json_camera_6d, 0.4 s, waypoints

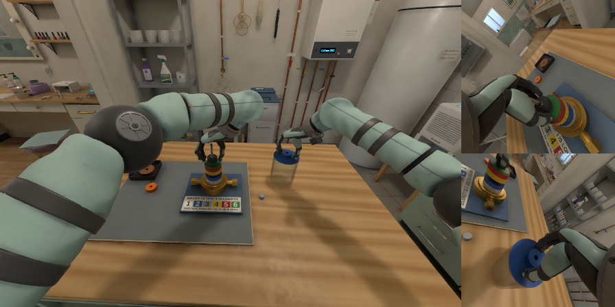R 200 -1 611, 0 81 59, -69 -42 58, 47, tips 13 10 105, 18 69 106, 4 70 105. L -60 12 557, -1 81 59, 100 5 -6, 39, tips 13 -14 105, 18 -65 106, 3 -65 105. Base. Head 1 28. Camera 488, 0 -81 -59
{"right": {"position": [0.200, -0.001, 0.611], "rotation": [-0.722, 0.408, -0.558, -0.691, -0.425, 0.584], "gripper": 0.047, "thumb": [0.013, 0.010, 0.105], "index": [0.018, 0.069, 0.106], "middle": [0.004, 0.070, 0.105]}, "left": {"position": [-0.060, 0.012, 0.557], "rotation": [0.075, -0.584, 0.808, 0.997, 0.049, -0.057], "gripper": 0.039, "thumb": [0.013, -0.014, 0.105], "index": [0.018, -0.065, 0.106], "middle": [0.003, -0.065, 0.105]}, "base": [0.000, 0.000, 0.000], "head": [0.024, 0.495]}

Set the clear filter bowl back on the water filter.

{"right": {"position": [0.202, -0.001, 0.611], "rotation": [-0.725, 0.405, -0.557, -0.688, -0.426, 0.587], "gripper": 0.048, "thumb": [0.013, 0.009, 0.105], "index": [0.018, 0.070, 0.105], "middle": [0.004, 0.069, 0.105]}, "left": {"position": [-0.060, 0.011, 0.557], "rotation": [0.076, -0.584, 0.808, 0.997, 0.050, -0.057], "gripper": 0.036, "thumb": [0.013, -0.017, 0.105], "index": [0.018, -0.063, 0.106], "middle": [0.003, -0.064, 0.105]}, "base": [0.000, 0.000, 0.000], "head": [0.033, 0.496]}
